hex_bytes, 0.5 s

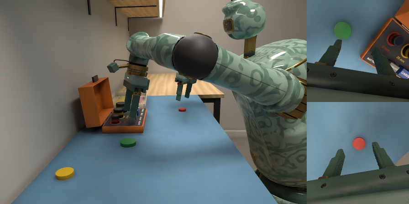R 130 237 1036, -16 98 14, 67 1 75, 60. L -84 209 728, -21 98 -6, -35 -2 94, 67. Base. Camera 1087, -1 24 97, 100 3 0

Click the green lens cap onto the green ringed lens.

80080080080080080074986D62A9977888C9ACC646800800800
